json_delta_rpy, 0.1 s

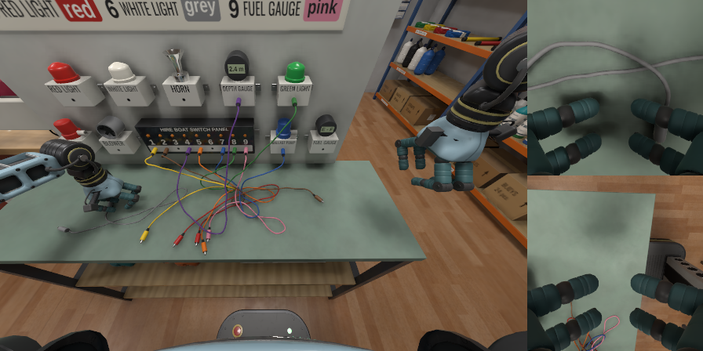R 375 -318 220, -1 0 -100, -100 -4 1, 25, tips 19 -21 109, 19 21 109, -19 21 109, -19 -20 109. L 439 452 9, -1 0 -100, -27 96 0, 25, tips 19 20 109, 19 -21 109, -19 -20 109, -19 21 109. Base. Head 0 48. Camera 131 0 502, 67 0 -74, 0 -100 0

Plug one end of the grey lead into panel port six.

{"left": {"position": {"x": -0.1, "y": 0.1, "z": 2.5}}}
